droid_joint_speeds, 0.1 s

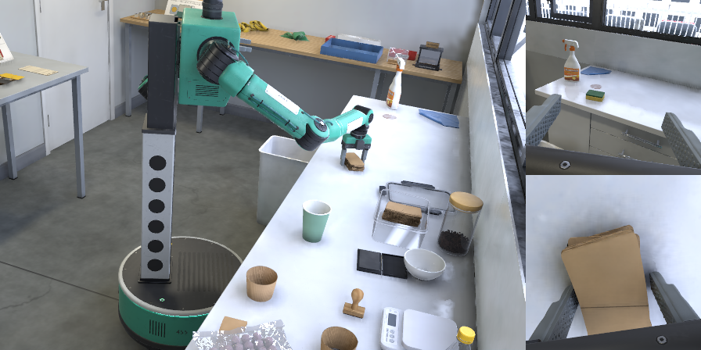R joints 57 10 -67 64 -126 90 -47, 668 -33 13, -1 0 -100, 100 10 -1, 77. L joints -40 11 81 135 110 -56 132, 255 554 327, 100 -5 -7, -6 -100 -7, 110. Torso joints 735. Base. Camera -22 -2029 920, 14 89 -44, 99 -11 10

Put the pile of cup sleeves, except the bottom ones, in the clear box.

[0.01, -0.02, 0.00, -0.03, 0.00, 0.01, -0.01, 0.54, 0.00, 0.00, 0.00, 0.00, 0.00, 0.00, 0.00, 0.00, 0.000, 0.000, 0.000, 0.00]
